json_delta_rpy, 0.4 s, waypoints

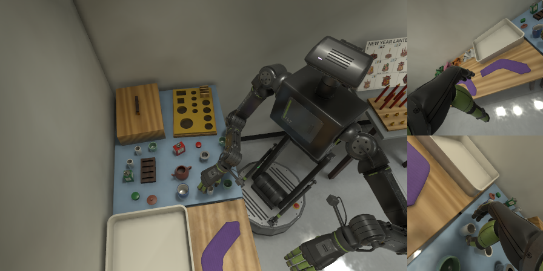R 467 -95 70, 1 0 -100, 98 -21 1, 47, tips 15 16 125, 23 79 126, 7 78 125, -10 40 66, -21 39 60. L 436 339 343, -1 1 -100, -96 29 1, 96, tips 15 12 123, 21 -106 124, 4 -106 125, -13 -107 122, -28 -104 102. Base. Camera 773 257 1236, -33 -43 -84, -80 60 0

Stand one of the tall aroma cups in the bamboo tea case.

{"right": {"position": {"x": -0.9, "y": -0.3, "z": -16.6}, "grip": 0.35, "thumb": {"thumb_x": 0.1, "thumb_y": 5.9, "thumb_z": 0.0}, "index": {"index_x": 0.0, "index_y": -9.1, "index_z": 0.0}, "middle": {"middle_x": 0.0, "middle_y": -7.8, "middle_z": 0.0}, "ring": {"ring_x": 0.3, "ring_y": 0.0, "ring_z": 0.1}, "little": {"little_x": 0.2, "little_y": 0.0, "little_z": 0.3}}, "base": {"forward": 0.0, "left": -0.1, "turn_left": 0.0}}
